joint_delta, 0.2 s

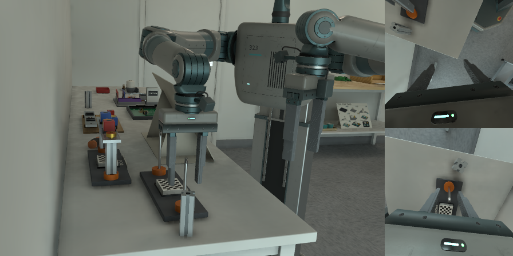R joints 92 -2 -99 58 -84 82 6, 706 76 95, 1 0 -100, 80 -60 1, 56. L joints 92 50 -82 101 -87 99 -49, 609 313 197, 0 0 -100, -99 17 0, 94. Torso joints 694. Base. Camera 1401 563 427, -80 -55 -24, -57 82 5

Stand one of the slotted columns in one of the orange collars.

R551553521589525537534500 L499485499487498499507460 B500500500
